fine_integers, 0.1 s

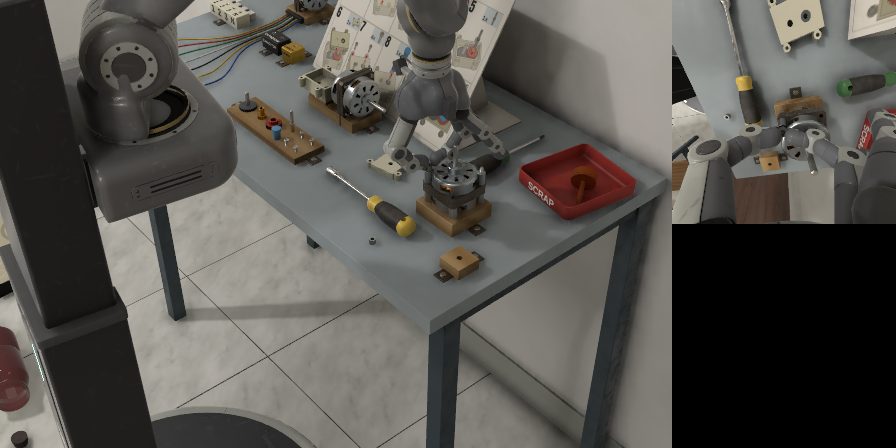R 507 -10 101, 0 -1 -100, 100 -4 0, 3, tips 0 -15 158, 30 112 166, 0 11 160, -30 114 166. Camera -217 -1133 1046, 34 70 -62, 88 -47 -4
50669,-996,10083,22661,21665,-15,282,0,-1530,15820,3034,11209,16628,0,1081,15998,-3034,11368,16569

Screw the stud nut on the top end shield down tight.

50668,-1004,9962,18992,24943,0,811,0,-1814,15823,3034,11285,16550,0,1381,15998,-3034,11429,16532
